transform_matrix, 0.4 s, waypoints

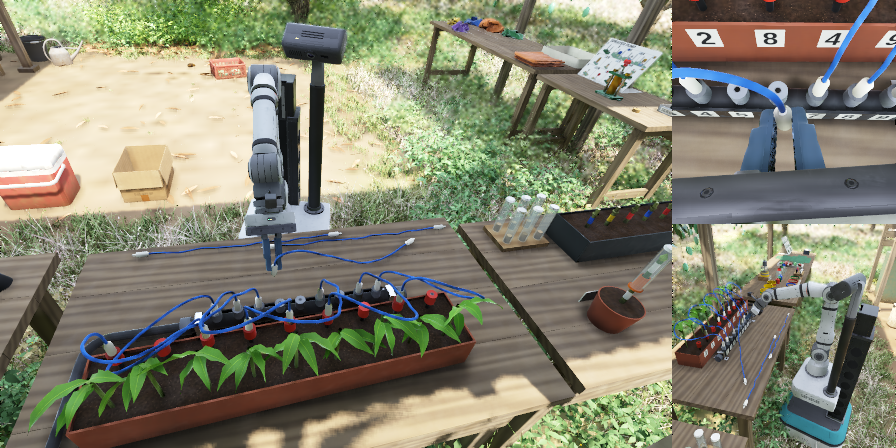R 558 91 129, 63 14 -76, 32 -94 9, 12. Base. Camera 1111 208 726, -77 3 -64, -2 100 6
matrix: 0.708 0.320 0.630 0.558 0.301 -0.943 0.141 0.091 0.639 0.090 -0.764 0.129; gripper: 0.012
base: 0.000 0.000 0.000

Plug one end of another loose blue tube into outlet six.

matrix: 0.683 0.239 0.691 0.591 0.174 -0.971 0.164 0.103 0.710 0.008 -0.704 0.115; gripper: 0.000
base: 0.001 0.000 0.001
